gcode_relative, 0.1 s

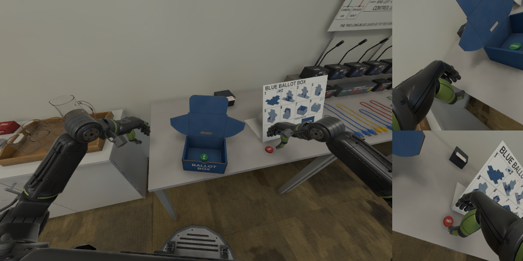R 517 -339 94, 5 2 -100, 98 20 5, 56, tips 15 11 124, 21 83 125, 4 82 125, -12 83 122, -28 85 109. L 455 254 148, 17 -7 -98, -89 42 -19, 31, tips 15 -24 124, 21 -70 125, 4 -71 125, -13 -71 122, -28 -73 109. Base. Head 3 46. Camera 102 4 573, 69 4 -72, 6 -100 0

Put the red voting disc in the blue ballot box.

T1 G91 G1 X2.3 Y-1.9 Z-2.0 A0.3 B0.4 C-0.9 S56.5
T2 G91 G1 X0.0 Y0.0 Z0.0 A0.0 B0.0 C0.0 S31.2
